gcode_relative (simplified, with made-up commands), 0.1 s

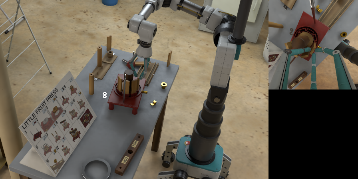R 432 101 173, 6 2 -100, -99 -9 -6, 16, tips 0 -17 199, 10 8 198, -10 8 198. Base. Camera 119 1560 1378, 17 -73 -66, -96 -28 7

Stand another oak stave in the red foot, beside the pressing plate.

G91 G1 X-1.4 Y-4.7 Z11.3 A0.0 B0.0 C0.0 S26.4
M100 (index) 1.5 0.2 0.0
M100 (middle) -1.6 0.4 0.0
